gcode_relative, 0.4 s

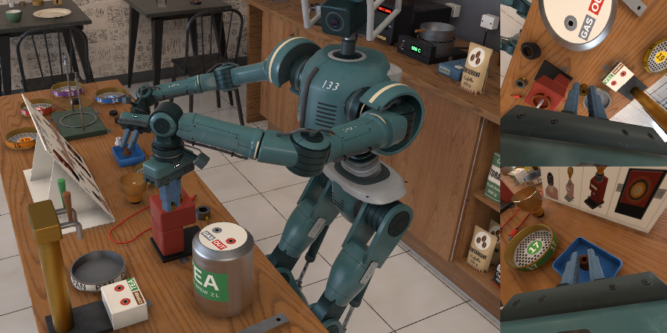R 503 -540 49, 58 58 -57, 70 -71 0, 17. L 596 135 234, 0 -1 -100, 93 38 0, 17. Base. Camera 961 1169 934, -42 -77 -49, -88 47 1

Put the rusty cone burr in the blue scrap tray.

T1 G91 G1 X0.2 Y0.2 Z-10.5 A0.0 B0.0 C0.0 S0.3
T2 G91 G1 X0.0 Y0.0 Z0.0 A0.0 B0.0 C0.0 S0.0
